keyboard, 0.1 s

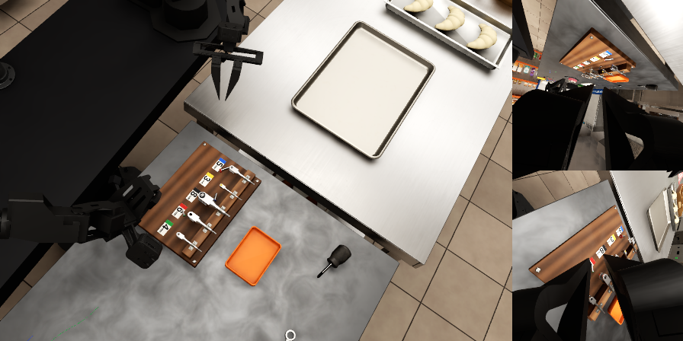R -95 812 312, 47 71 52, 59 -70 41, 17. L 31 776 546, -7 55 -83, 100 -1 -9, 12. Camera 909, 12 90 42, 99 -13 0

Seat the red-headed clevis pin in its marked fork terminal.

R> d14 f5 w11 i3 e8 j7 L> a1 f1 w1
